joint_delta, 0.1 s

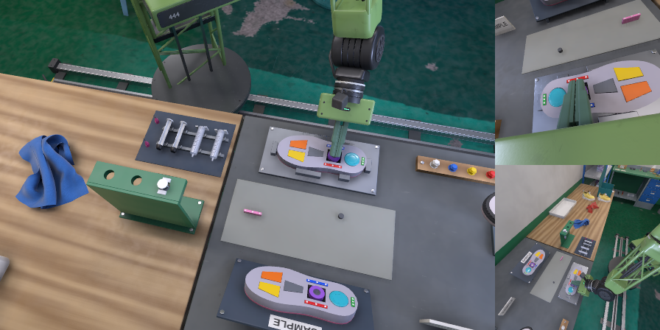R joints -16 42 119 72 -44 157, 869 73 42, 61 -51 -61, -64 -77 0, 0. Torso joints 570. Base. Camera 1100 -223 723, -41 15 -90, 45 89 -5

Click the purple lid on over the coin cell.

R500505500495499506500 B500500500
